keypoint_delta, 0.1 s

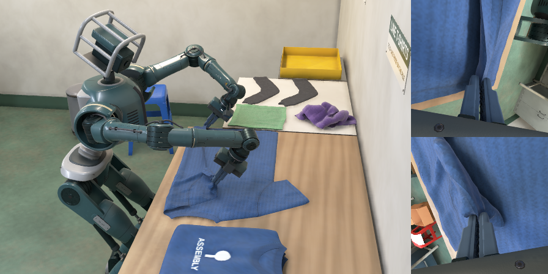R 15 974 1560, -55 83 11, 82 56 -14, 3. L -14 992 2063, -62 78 10, -77 -62 15, 4. Base. Camera 1836, -1 46 89, 100 2 0

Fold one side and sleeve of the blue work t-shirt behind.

R507518499501499499493494500 L506508499498497501491492503 B500500500
